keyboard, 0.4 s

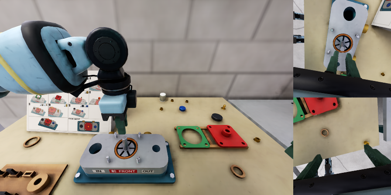R 390 225 135, 1 100 0, 100 -1 -5, 110. L -70 231 222, 0 100 0, 0 0 100, 20. Base. Camera 409, 0 51 86, 100 0 0

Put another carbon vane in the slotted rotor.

L> a47 r45 s2
